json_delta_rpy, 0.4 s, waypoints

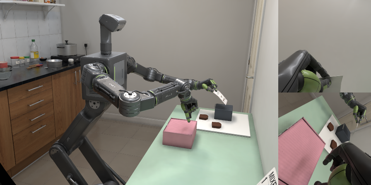R 514 -51 153, 27 1 -96, -1 100 1, 26, tips 15 17 125, 15 74 126, 7 43 74, -10 40 66, -21 39 59. L 625 362 205, 68 -59 -43, -55 -2 -84, 0, tips 15 -41 124, 17 -51 125, 7 -45 63, -10 -42 56, -22 -42 51. Base. Camera 653 -1412 662, -28 92 -27, 95 30 2

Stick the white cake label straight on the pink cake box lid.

{"right": {"position": {"x": 24.3, "y": 0.9, "z": -3.6}, "rotation": {"roll": 0.6, "pitch": 12.1, "yaw": -0.7}, "grip": 0.12, "thumb": {"thumb_x": 0.0, "thumb_y": 10.9, "thumb_z": -1.0}, "index": {"index_x": 1.1, "index_y": -14.6, "index_z": -1.0}, "middle": {"middle_x": 0.0, "middle_y": 0.0, "middle_z": -2.0}, "ring": {"ring_x": 0.0, "ring_y": 0.0, "ring_z": -1.0}, "little": {"little_x": 0.4, "little_y": 0.1, "little_z": -0.4}}, "left": {"position": {"x": -55.0, "y": -107.7, "z": 2.2}, "rotation": {"roll": -2.9, "pitch": 0.2, "yaw": 1.7}, "thumb": {"thumb_x": 1.0, "thumb_y": -9.8, "thumb_z": -4.0}, "index": {"index_x": 1.3, "index_y": 11.2, "index_z": -4.4}, "middle": {"middle_x": 0.0, "middle_y": 0.7, "middle_z": -0.2}, "ring": {"ring_x": -0.1, "ring_y": -0.2, "ring_z": -0.1}, "little": {"little_x": 0.4, "little_y": 0.0, "little_z": -0.2}}, "base": {"forward": -0.1, "left": 0.0, "turn_left": 0.0}}
